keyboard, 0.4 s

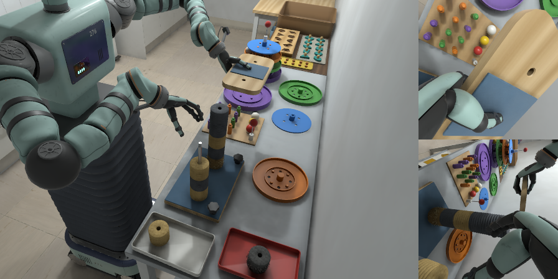R -33 537 658, 53 77 -36, 56 0 83, 73, tips 12 -3 105, 18 82 106, 3 82 105. L 157 492 912, 88 0 -47, 0 -100 0, 15, tips 13 -26 104, 18 -53 105, 4 -53 105. Base. Camera 787, 3 67 74, 100 -4 0

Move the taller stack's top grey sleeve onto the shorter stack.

R> d37 r36 w62 L> x15
